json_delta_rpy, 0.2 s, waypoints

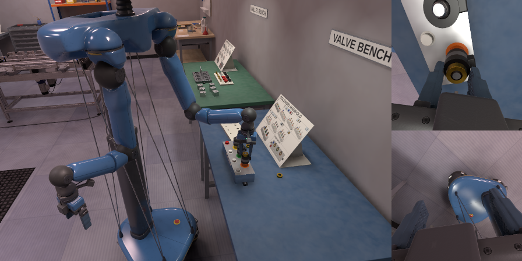R 43 -513 152, 0 0 -100, -99 12 0, 94. L 539 163 142, 0 0 -100, 99 13 0, 38. Base. Camera 761 -950 959, -35 78 -52, 92 40 -3

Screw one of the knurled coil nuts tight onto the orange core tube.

{"right": {"position": {"x": -0.1, "y": -0.1, "z": 0.0}}, "left": {"position": {"x": 0.1, "y": 0.0, "z": -0.4}, "rotation": {"roll": 0.1, "pitch": -0.2, "yaw": 26.2}}, "base": {"forward": 0.1, "left": 0.1, "turn_left": 0.0}}
